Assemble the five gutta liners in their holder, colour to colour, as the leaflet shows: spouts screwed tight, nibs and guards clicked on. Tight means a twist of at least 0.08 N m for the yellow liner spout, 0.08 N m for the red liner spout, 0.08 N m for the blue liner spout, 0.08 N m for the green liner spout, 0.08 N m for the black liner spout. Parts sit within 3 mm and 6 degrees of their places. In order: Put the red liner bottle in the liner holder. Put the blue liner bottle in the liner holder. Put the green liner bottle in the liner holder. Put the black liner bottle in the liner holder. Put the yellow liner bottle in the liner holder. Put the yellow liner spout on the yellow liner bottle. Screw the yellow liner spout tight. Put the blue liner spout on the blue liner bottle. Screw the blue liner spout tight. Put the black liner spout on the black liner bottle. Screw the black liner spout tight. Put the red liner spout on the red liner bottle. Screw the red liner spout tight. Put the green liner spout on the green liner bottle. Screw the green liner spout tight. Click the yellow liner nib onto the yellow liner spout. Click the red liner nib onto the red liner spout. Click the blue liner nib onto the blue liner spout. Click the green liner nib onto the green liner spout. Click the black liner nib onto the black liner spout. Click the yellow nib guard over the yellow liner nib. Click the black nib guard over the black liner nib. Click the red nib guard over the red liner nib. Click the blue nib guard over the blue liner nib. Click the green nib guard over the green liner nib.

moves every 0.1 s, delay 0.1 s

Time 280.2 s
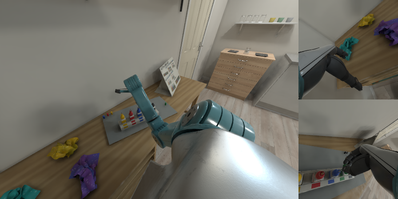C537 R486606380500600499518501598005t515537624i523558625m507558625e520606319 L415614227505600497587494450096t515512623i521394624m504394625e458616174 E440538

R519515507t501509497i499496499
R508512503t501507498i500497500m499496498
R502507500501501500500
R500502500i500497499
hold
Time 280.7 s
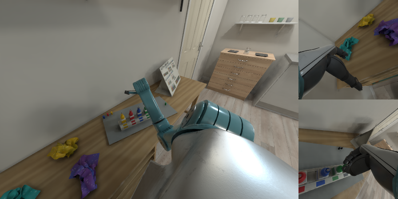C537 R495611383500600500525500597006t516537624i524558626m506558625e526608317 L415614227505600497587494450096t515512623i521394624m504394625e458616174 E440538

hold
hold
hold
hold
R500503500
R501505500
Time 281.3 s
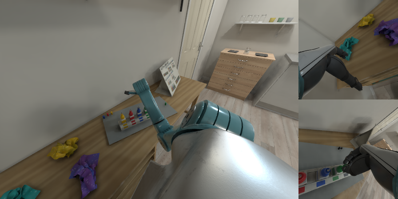C537 R495612383500600500526500597006t516537624i524558625m506557625e526609316 L415614227505600497587494450096t515512623i521394624m504394625e458616174 E440538

R501506500
R500506500
R500507500
R500508500
R500508500
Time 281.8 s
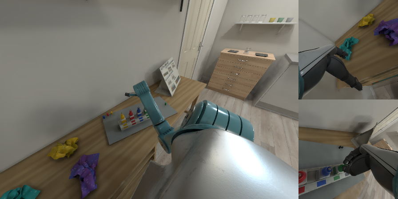C537 R496615383500600500526500597006t516537624i524558625m506557625e527610315 L415614227505600497587494450096t515512623i521394624m504394625e458616174 E440538

R500508500
R500507500t500508497i499497499
R500505500t501510497i499496499m500496499
R500502500t501511496i499495498m500496498
R500500500
R500498500t500511496m500495498
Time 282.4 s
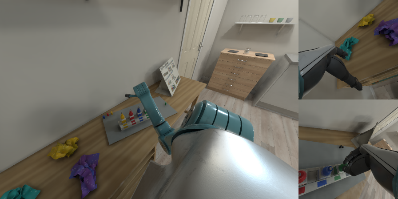C537 R495616384500600500526500597005t516537624i524558625m506557625e527610314 L415614228505600497587494450096t515512623i521394624m504394625e458616174 E440538

R500496500
R500496500t500508498i499496499m500496499
Rt500506498i499497499m500497499
hold
hold
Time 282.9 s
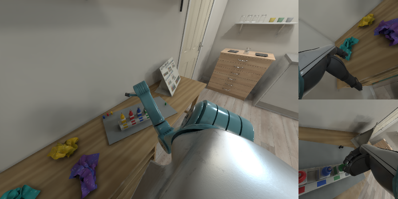C537 R496615383500600500526500597005t515537624i524558625m506558625e527610314 L415614227505600497587494450096t515512623i521394624m504394625e458616174 E440538

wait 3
R500501500
R500502500t500505498i499497499
R500503500t500502500i500499500m500499500
Rt500499500i500501500m500501500
Rt500499500i500502500m500502500
Rt500498500i500502500m500502500
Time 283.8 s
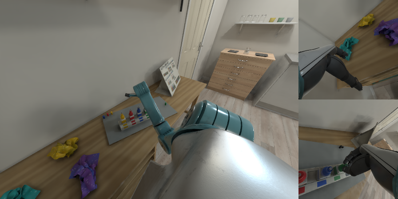C537 R496616383500600500526500597007t515536624i524558625m506558625e527610314 L415614227505600497587494450096t515512623i521394624m504394625e458616174 E440538

Rt500498500i500503500m500503500
Rt500495500i500505500m500506500
Rt500495500i500504500m500505500
hold
R500494500t500497500m501501500
R500487500
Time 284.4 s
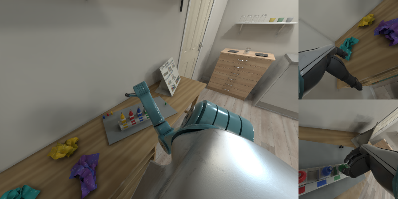C537 R496616383500600500526500597019t515530624i524564625m506565625e527610314 L415614227505600497587494450096t515512623i521394624m504394625e458616174 E440538

R500475502500498500500
R500468506500495500500t500498500i500501500m500501500
R501477519500491500500
R502495533499488500500
R503513541499486500500
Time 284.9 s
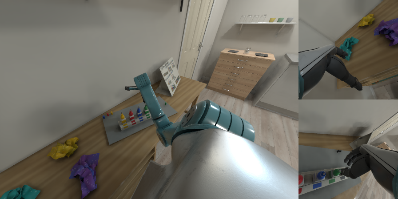C537 R496605387500600500519500598022t515528624i524565625m506565625e525605322 L415614227505600497587494450096t515512623i521394624m504394625e458616174 E440538

R502523542500485500500
R502529540501485500500
R502530540501486500500
R503530540501486501500
R503530540501485501500
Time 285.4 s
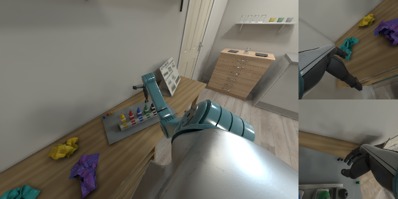C537 R497615408501600499494501600023t515528624i524565625m506566625e529601328 L415614227505600497587494450096t515512623i521394624m504394625e458616174 E440538

R502528537501486501500
R501525534501488500500
R501519526501491500500
R501513518501494500500
R501508509501496501500
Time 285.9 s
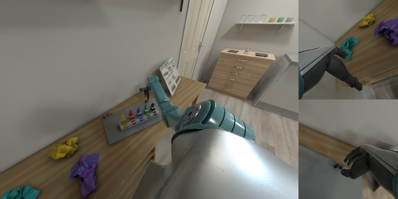C537 R497628426501600499471502596023t515528624i524565625m506566625e530593337 L415614227505600497587494450096t515512623i521394624m504394625e458616174 E440538

hold
R501501501
R500500501501500500500
hold
hold
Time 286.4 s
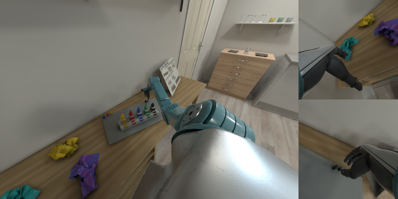C537 R498630428500600500468500595023t515528624i524565625m506566625e530591339 L415614227505600497587494450096t515512623i521394624m504394625e458616174 E440538

hold
R500507500
R500514500
R501520500
R500519501t500502500i500498500m500497500
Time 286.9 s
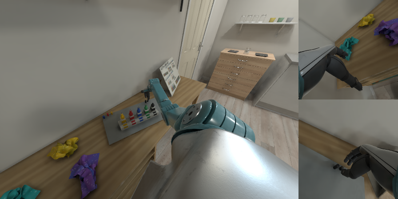C537 R498634428500600500468500595023t515528624i524565625m506566625e530591338 L415614227505600497587494450096t515512623i521394624m504394625e458616174 E440538

R500516500t500504500i500496500m500495500
R500510500t500504500m500495500
R500506500t500504500i500496500m500495500
R500503500t500503500i500496500m500495500
Rt500503500i500496500
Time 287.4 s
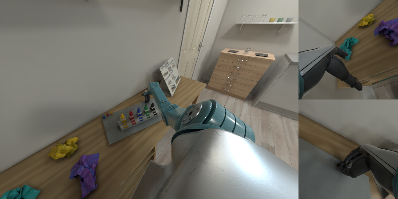C537 R498640429500600500468500595013t515532624i524561625m506560625e529592338 L415614227505600497587494450096t515512623i521394624m504394625e458616174 E440538

Rt500503500i500496500
Rt500504500
Rt499500500i499500500
Rt500504498i499498499m500497498
R500496500t501509497i499496498m500494497
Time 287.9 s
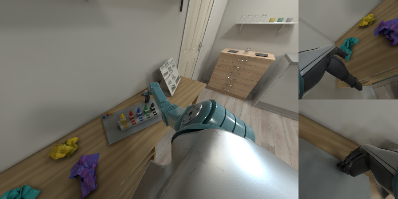C537 R498640428500600500468500595008t515534624i524558625m506557626e529592338 L415614227505600497587494450096t515512623i521394624m504394625e458616174 E440538

R500489500t502512496i499495498m500494497
R500479500500501500500
R500470499500503500500i499495499m499495498
R502464495500508500500t501510497
R504463488500514500500t500510497
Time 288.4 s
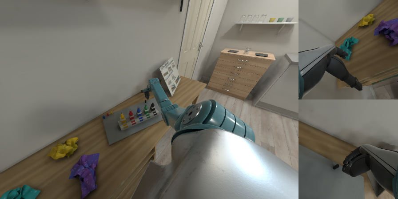C537 R498630428500600500471500596005t516536623i524557625m506556625e530592338 L415614227505600497587494450096t515512623i521394624m504394625e458616174 E440538

R505467479499517500500
R507474471499518500500
R509480466499518500500
R510486462499518499500
R510488461499518499500
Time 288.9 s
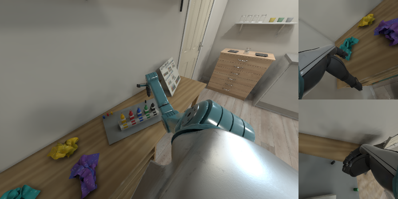C537 R501616415500600500501500600005t515536623i524557625m506556625e530598332 L415614227505600497587494450096t515512623i521394624m504394625e458616174 E440538

R510489461499518500500
R510490462499518500500
R509492463499517499500i499494498m500494498
R507496469499514499500
R505502478499509499500
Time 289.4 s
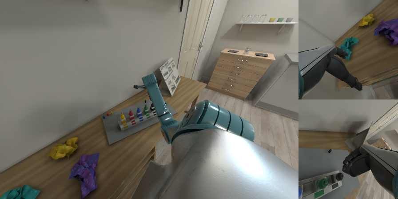C537 R507610395500600500531500595005t515536623i524557625m506556625e530605323 L415614227505600497587494450096t515512623i521394624m504394625e458616174 E440538

R503505488499505500500
hold
R500501499
R500501499
hold
hold
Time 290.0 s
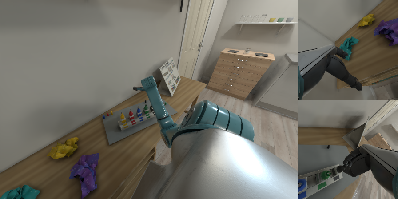C537 R508612391500600500537500593005t515536624i524556625m506555625e529607319 L415614227505600497587494450096t515512623i521394624m504394625e458616174 E440538

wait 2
R501502500
R502504500
R501506500
R500506501
R500506500
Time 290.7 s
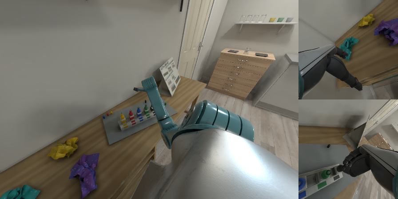C537 R508613391500600500537501593005t515536624i524556625m506555625e530608318 L415614227505600497587494450096t515512623i521394624m504394625e458616174 E440538

R500507500
R500507500
R500507500
hold
hold
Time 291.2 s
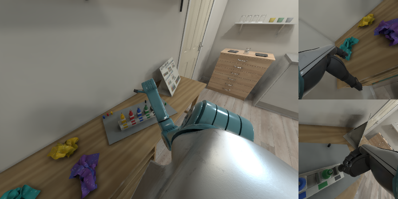C537 R508616391500600500537500593005t515536624i524556625m506555625e530609317 L415614228505600497587494450096t515512623i521394624m504394625e458616174 E440538

R500502500
R500499499
R500497500
R499496500
hold
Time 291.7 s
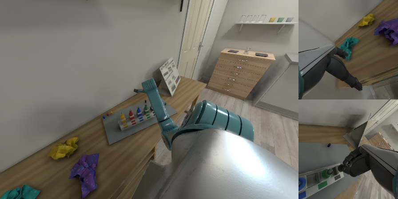C537 R508615391500600500537501593005t515536624i524556625m506555625e530609317 L415614227505600497587494450096t515512623i521394624m504394625e458616174 E440538

R500498500
hold
hold
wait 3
R500501500
Rt501508498i499495498m500496498
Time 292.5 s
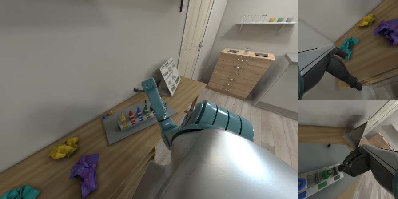C537 R508614391500600500537500593005t515536624i524556625m506555625e530608318 L415614227505600497587494450096t515512623i521394624m504394625e458616174 E440538

R500502500t500503499i499498499m500499499
R500502500t500499500i500501500m500501500
Rt500499500i500502500
Rt500499500i500502500m500502500
Rt500498500i500503500m500503500
Rt500494500i500506500m500508500
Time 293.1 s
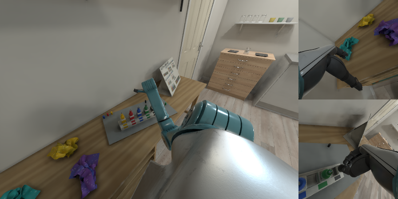C537 R508615391500600500537500593009t515534624i524558625m506557625e530609317 L415614227505600497587494450096t515512623i521394624m504394625e458616174 E440538

Ri500506500m500508500
R500499500t500497500m500505500
R500493500
R500485500
R497474500500499499500
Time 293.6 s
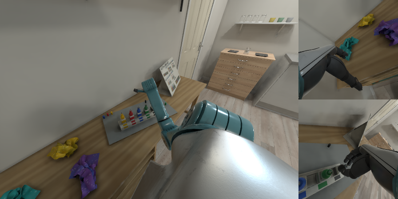C537 R508614391500600500537500593021t515529624i524565625m506565625e530608318 L415614227505600497587494450096t515512623i521394624m504394625e458616174 E440538

R492466500500497500500t500499500i500501500m500501500e495487520
R478473499500494500500
R464487498500491500500
R455503498500489500500
R453513498500489500500
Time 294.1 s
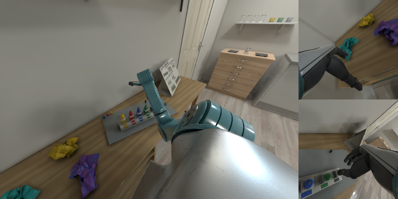C537 R500602390500600500530500595022t515528624i524566625m506566625e525603325 L415614227505600497587494450096t515512623i521394624m504394625e458616174 E440538

R453518498500490500500
R453519498500490501500
R453519498500489501500
R453519499500489501500
R453520498500490500500
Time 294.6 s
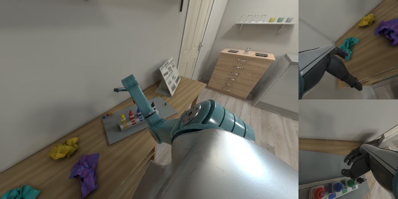C537 R475611389501600500511500599023t515528624i524566625m506566625e515603322 L415614227505600497587494450096t515512623i521394624m504394625e458616174 E440538

R454519498500490500500
R454519498500489501500
R454519499501489501500
R453519498501490501500
R453519498500490501500
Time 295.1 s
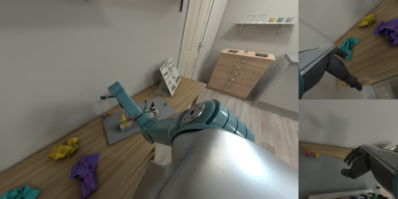C537 R451621388501600499492501600023t515528624i524566625m506566625e504600321 L415614227505600497587494450096t515512623i521394624m504394625e458616174 E440538

R456518498500490501500
R462516499500491501500
R471512499500493501500
R481508500501496501500e494491505
R490504500501498501500e500495507
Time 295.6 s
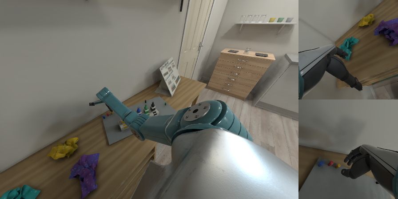C537 R430629387501600499477501597023t515528624i524566625m506566625e494593321 L415614227505600497587494450096t515512623i521394624m504394625e458616174 E440538

Re503498506
R499500500
hold
hold
hold
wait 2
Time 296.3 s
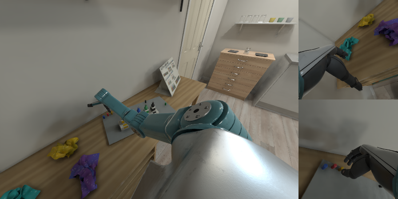C537 R428630387500600500475500597023t515528624i524566625m506566625e494592323 L415614227505600497587494450096t515512623i521394624m504394625e458616174 E440538

R501507500
R501514500
R501518500
R501518500t500502500i499498500m500497500
R501515499t500504500i499496500m500495500
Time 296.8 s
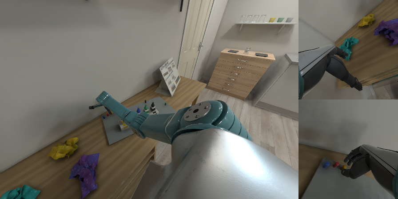C537 R428636387500600500475500597023t515528624i524566625m506566625e495592322 L415614227505600497587494450096t515512623i521394624m504394625e458616174 E440538

R501511499i500496500
R500506500t500504500i500496500m500495500
Rt500503500i500496500m500495500
Rt500503500i500496500
Rt500503500i500496500
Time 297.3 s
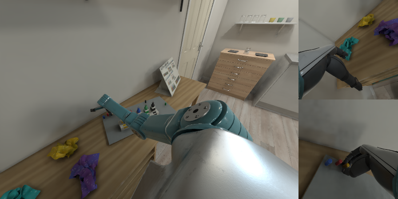C537 R428640387500600500475500597011t515533624i524560625m506558625e495593322 L415614227505600497587494450096t515512623i521394624m504394625e458616174 E440538

Rt500503500
Rt500501500i500499500
Rt501505498i499498499m500496498
R500496500t501510496i499495498m500494497
R500489500t501511496
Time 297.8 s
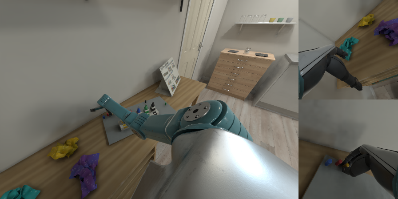C537 R428640387500600500475500597007t515535624i524557625m506556625e495593322 L415614227505600497587494450096t515512623i521394624m504394625e458616174 E440538

R502478498t501511497i499494498m499495498
R505467495500501500500
R512462490500502500500
R519461484500503499500m500495498
R527466477499503499500
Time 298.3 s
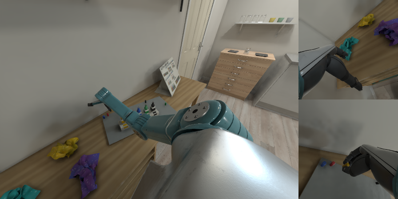C537 R432625384500600501477499597004t516537624i524557625m506556625e496594322 L415614227505600497587494450096t515512623i521394624m504394625e458616174 E440538

R531471473499503500500
R534474470499504500500
R534475470499504499500
R533477471499504499500e515510496
R531481473499503499500
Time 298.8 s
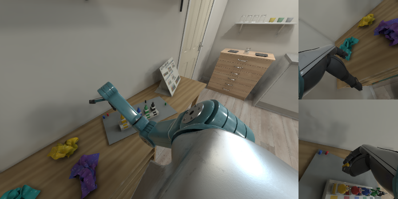C537 R448610370499600500483500598005t516537624i524557625m506556625e505602318 L415614227505600497587494450096t515512623i521394624m504394625e458616174 E440538

R525487477499502499500
R517495484499502499500
R509501491
R504502497
R502501499500500499500
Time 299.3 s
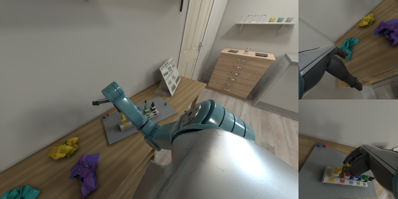C537 R458606361500600500486500599005t516537624i524557625m506556625e511606315 L415614227505600497587494450096t515512623i521394624m504394625e458616174 E440538

Rt500510497
hold
hold
hold
hold
R500502501
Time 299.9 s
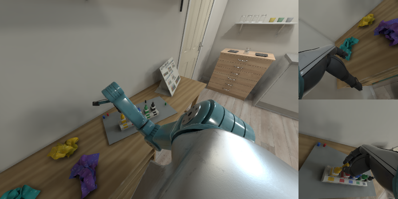C537 R458606361501600500486500599005t515536624i524557625m506556625e511606315 L415614227505600497587494450096t515512623i521394624m504394625e458616174 E440538

R501505501
R501507501
R501508500
R500509500
R500511500
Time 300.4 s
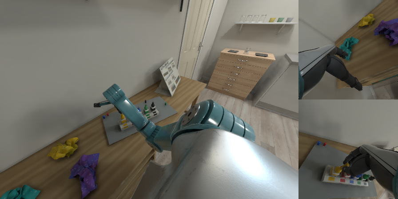C537 R458609362501600500486500599005t515536624i524557625m506556625e512607315 L415614227505600497587494450096t515512623i521394624m504394625e458616174 E440538

R500511500
R500510500
hold
hold
R500500500
